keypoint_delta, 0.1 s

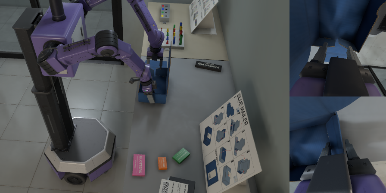R 62 1145 1127, 27 96 1, -9 3 -100, 48. L 77 1095 1345, 0 100 0, -99 0 10, 65. Base. Camera 1175, 1 71 70, 100 -2 0

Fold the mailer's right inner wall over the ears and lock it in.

R498502501508499490509496499 L501498502504500497496500503 B500500500
